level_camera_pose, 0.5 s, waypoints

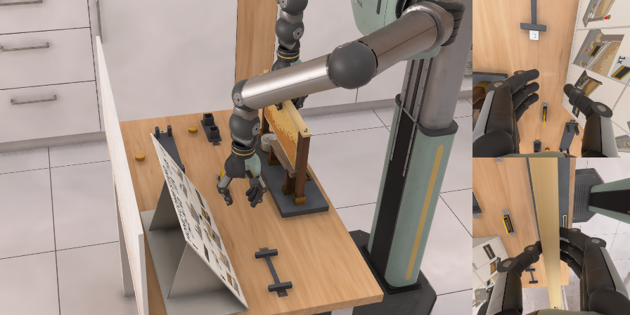R 175 1013 1660, 4 100 1, 96 -4 27, 19, tips 0 -19 145, 23 17 147, 0 17 146, -23 17 147. L 49 1135 1382, 0 100 1, -97 0 -26, 40, tips 0 30 145, 23 -28 146, 0 -28 146, -23 -28 146. Base. Camera 1266, 2 59 81, 100 -3 0
R544753665504600501596496527019t500500500i500500500m500500500r500500500 L512784595500600501403500474040t500500500i500500500m500500500r500500500 B500500500

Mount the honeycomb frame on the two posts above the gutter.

R544753665503600501597497526032t500492500i500508500m500508500r500509500 L512784595500600500403500474040i500499500m500499500r500501500
